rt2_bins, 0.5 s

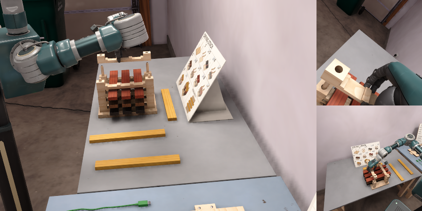R 476 150 207, 0 2 -100, 39 92 1, 22, tips 14 29 123, 23 66 125, 5 66 125, -10 43 56, -22 41 51. Base. Camera -91 -1406 796, 39 80 -46, 89 -46 -5

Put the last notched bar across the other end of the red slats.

0 127 127 119 129 125 128 236 128 128 128 128 128 128 128 128 128 128 128 128 128 128 128 128 128 128
